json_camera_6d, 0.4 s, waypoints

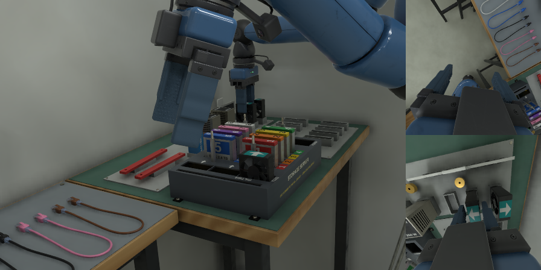R 132 -87 1239, 7 96 29, 55 -28 79, 39. L -32 -15 455, -26 95 19, -29 -26 92, 94. Base. Camera 352, -7 -95 -29
{"right": {"position": [0.132, -0.087, 1.239], "rotation": [-0.836, -0.104, 0.539, 0.545, -0.278, 0.791], "gripper": 0.039}, "left": {"position": [-0.032, -0.015, 0.455], "rotation": [-0.920, -0.184, -0.345, -0.292, -0.262, 0.920], "gripper": 0.094}, "base": [0.000, 0.000, 0.000]}

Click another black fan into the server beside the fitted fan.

{"right": {"position": [0.132, -0.087, 1.239], "rotation": [-0.835, -0.099, 0.541, 0.545, -0.282, 0.790], "gripper": 0.000}, "left": {"position": [-0.031, -0.014, 0.455], "rotation": [-0.920, -0.184, -0.345, -0.292, -0.263, 0.920], "gripper": 0.094}, "base": [0.000, 0.000, 0.000]}
